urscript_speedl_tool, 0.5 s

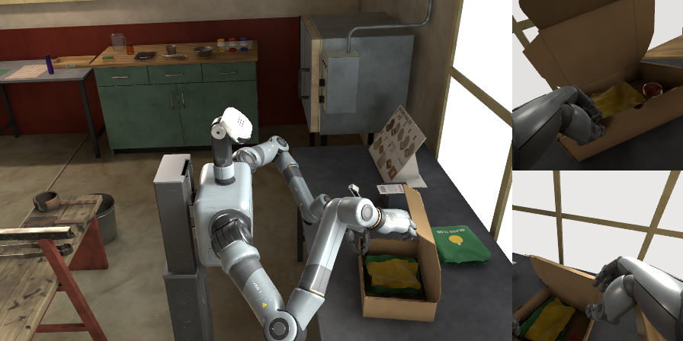R 366 831 1120, 17 85 50, 98 -17 -6, 34, tips 17 21 123, 26 72 125, 6 72 124, -15 72 121. L 344 1131 1395, 19 92 -34, -97 23 9, 0, tips 17 -37 124, 24 -53 124, 6 -52 125, -13 -52 121. Base. Camera 1210, -2 48 87, 100 4 0

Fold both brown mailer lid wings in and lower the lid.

speedl(in_tool([-0.119, 0.092, 0.004, 0.05, 0.29, -0.04]), a=5) # right
rq_move(163) # right
set_thumb([0.000, 0.000, 0.000]) # right
set_index([0.000, 0.000, 0.000]) # right
set_middle([0.000, 0.000, 0.000]) # right
set_ring([0.000, 0.000, 0.000]) # right
speedl(in_tool([0.016, 0.042, -0.005, 0.05, -0.03, -0.14]), a=5) # left
rq_move(255) # left
set_thumb([0.003, 0.001, 0.000]) # left
set_index([0.000, 0.000, 0.000]) # left
set_middle([0.000, 0.000, 0.000]) # left
set_ring([0.000, 0.000, 0.000]) # left
set_base([0.000, 0.000, 0.000])
